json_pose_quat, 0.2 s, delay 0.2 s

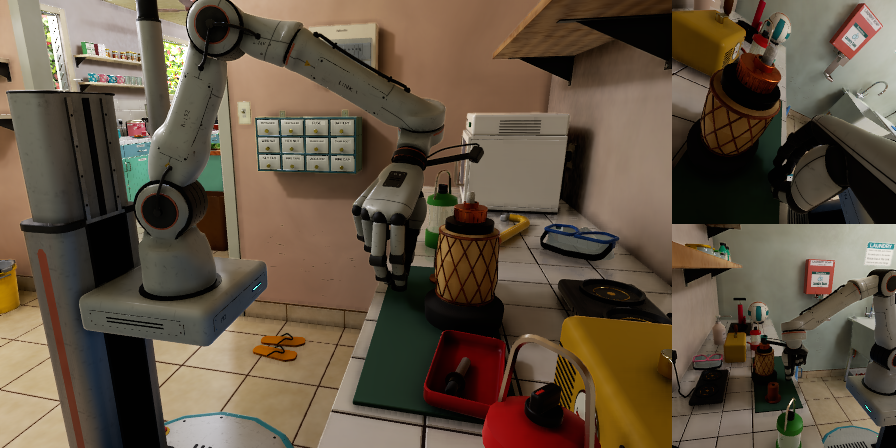R 534 -31 56, 1 0 -100, -32 -95 0, 18, tips 21 46 176, 34 87 178, 9 85 177, -14 58 81, -31 59 73. Base. Camera 600 -743 342, -24 93 -27, 97 24 -1
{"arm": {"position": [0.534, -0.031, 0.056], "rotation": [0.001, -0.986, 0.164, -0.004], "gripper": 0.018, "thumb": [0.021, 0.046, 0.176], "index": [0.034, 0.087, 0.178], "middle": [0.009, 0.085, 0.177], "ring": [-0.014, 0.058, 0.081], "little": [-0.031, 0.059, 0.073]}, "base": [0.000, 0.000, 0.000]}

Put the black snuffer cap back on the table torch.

{"arm": {"position": [0.539, -0.034, 0.148], "rotation": [-0.002, -0.999, 0.049, -0.004], "gripper": 0.003, "thumb": [0.026, 0.081, 0.162], "index": [0.030, 0.067, 0.171], "middle": [0.008, 0.069, 0.170], "ring": [-0.014, 0.062, 0.079], "little": [-0.030, 0.059, 0.073]}}
